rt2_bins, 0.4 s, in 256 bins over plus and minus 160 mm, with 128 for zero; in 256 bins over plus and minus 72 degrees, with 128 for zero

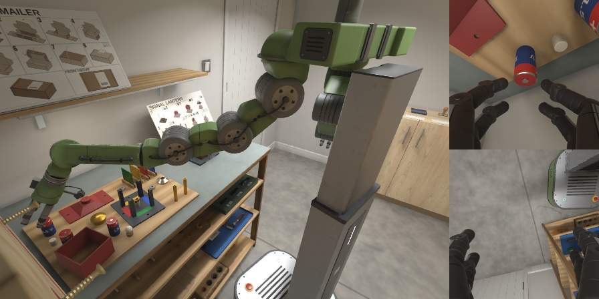R 164 -463 90, 0 0 -100, 0 100 0, 126, tips 18 -74 147, 18 74 147, -18 74 147, -18 -74 147. L 471 820 91, 24 49 -84, -90 44 0, 43, tips 18 29 146, 18 -29 146, -18 -29 147, -18 29 146. Base. Camera -306 734 635, 66 -58 -48, -65 -76 3

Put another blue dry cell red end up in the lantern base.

0 128 128 128 128 128 128 0 128 128 128 128 128 128 128 128 128 128 128 128 128 128 119 128 128 128 168 128 128 128 128 128 128 128 128 128 128 128 128 128 128 128
